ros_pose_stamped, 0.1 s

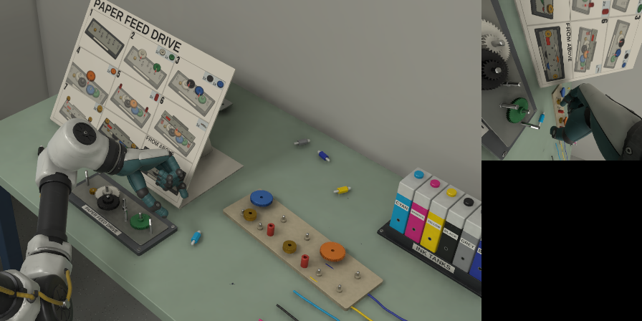R 439 -520 75, -44 -56 -71, 77 -64 2, 30, tips 15 16 125, 15 78 126, 7 44 74, -10 40 66, -22 39 59. Base. Camera -624 -478 1042, 77 -12 -63, -12 -99 5
pose: {position: {x: 0.4385, y: -0.5201, z: 0.0747}, orientation: {x: 0.838, y: 0.390, z: -0.341, w: 0.173}}
gripper: {position: 0.0303}
thumb: {thumb_x: 0.0150, thumb_y: 0.0156, thumb_z: 0.1247}
index: {index_x: 0.0153, index_y: 0.0779, index_z: 0.1258}
middle: {middle_x: 0.0067, middle_y: 0.0440, middle_z: 0.0736}
ring: {ring_x: -0.0103, ring_y: 0.0404, ring_z: 0.0660}
little: {little_x: -0.0216, little_y: 0.0392, little_z: 0.0594}
base: {forward: 0.0000, left: 0.0000, turn_left: 0.000}

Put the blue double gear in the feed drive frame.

pose: {position: {x: 0.4133, y: -0.5664, z: 0.0777}, orientation: {x: 0.803, y: 0.458, z: -0.325, w: 0.200}}
gripper: {position: 0.0304}
thumb: {thumb_x: 0.0156, thumb_y: 0.0156, thumb_z: 0.1246}
index: {index_x: 0.0153, index_y: 0.0781, index_z: 0.1258}
middle: {middle_x: 0.0067, middle_y: 0.0440, middle_z: 0.0737}
ring: {ring_x: -0.0103, ring_y: 0.0404, ring_z: 0.0661}
little: {little_x: -0.0209, little_y: 0.0390, little_z: 0.0586}
base: {forward: -0.0001, left: -0.0001, turn_left: 0.000}
